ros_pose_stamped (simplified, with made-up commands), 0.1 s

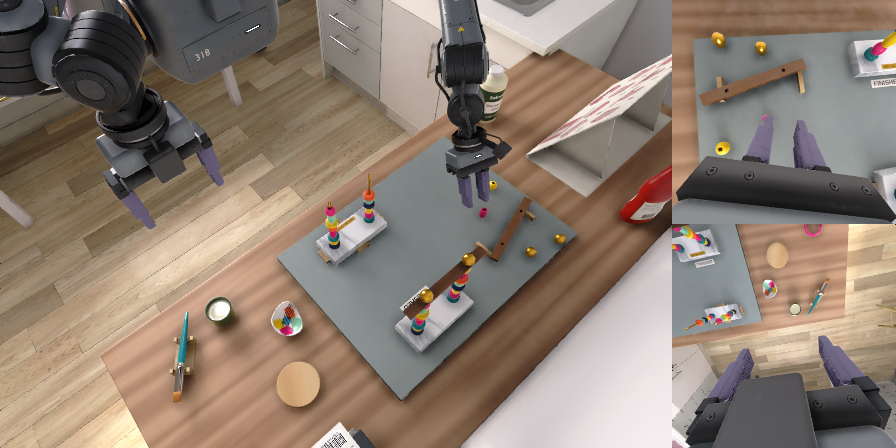R 530 -313 432, 0 0 -100, 0 -100 0, 94. L 674 212 85, 48 -15 -87, -29 -96 0, 30. Base. Camera 949 -357 894, -44 31 -84, 64 77 -6
right_pose: {position: {x: 0.5305, y: -0.3133, z: 0.4320}, orientation: {x: 1.000, y: 0.000, z: 0.001, w: 0.000}}
right_gripper: {position: 0.0940}
left_pose: {position: {x: 0.6741, y: 0.2124, z: 0.0846}, orientation: {x: 0.956, y: -0.142, z: 0.255, w: 0.040}}
left_gripper: {position: 0.0301}
base: {forward: 0.0000, left: 0.0000, turn_left: 0.000}

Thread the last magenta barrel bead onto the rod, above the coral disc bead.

right_pose: {position: {x: 0.5304, y: -0.3133, z: 0.4319}, orientation: {x: 1.000, y: 0.000, z: 0.000, w: 0.000}}
left_pose: {position: {x: 0.6923, y: 0.2296, z: 0.0750}, orientation: {x: 0.957, y: -0.131, z: 0.256, w: 0.035}}
base: {forward: 0.0000, left: 0.0001, turn_left: 0.000}
